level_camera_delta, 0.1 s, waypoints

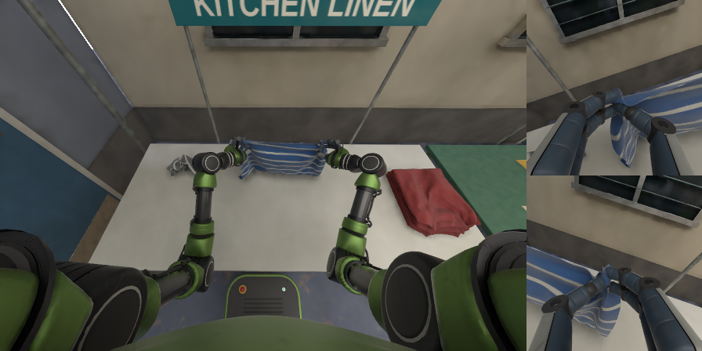R 279 565 562, -13 31 94, 91 -33 24, 0, tips 0 -17 142, 12 -5 144, -12 -4 143. L -95 550 562, 13 31 94, 91 33 -24, 0, tips 0 7 143, 12 -2 145, -12 -1 146. Base. Head 0 55. Camera 1620, 0 82 57, 100 0 0

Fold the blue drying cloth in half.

R500554442498500500500t500523488i500481488m500482489 L500554442488499501500t500473483i500522486m500524486 B500501500 E500499
